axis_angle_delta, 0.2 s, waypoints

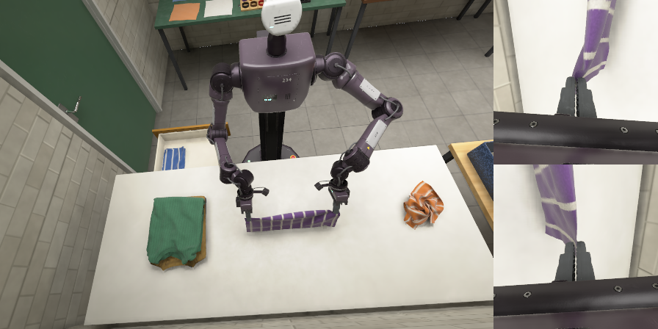R 583 -168 966, 56 0 -83, 83 0 56, 2. L 575 224 965, 56 1 -83, -83 0 -56, 2. Base. Camera 845 -99 2014, -45 -6 -89, 5 100 -9

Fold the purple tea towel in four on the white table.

right position: 0.7 0.0 3.6; rotation: 0.03 -1.00 0.03 8.0; gripper: 0.0
left position: 0.7 0.0 3.7; rotation: -0.01 -1.00 0.01 8.0; gripper: 0.0
base: 0.0 0.0 0.0
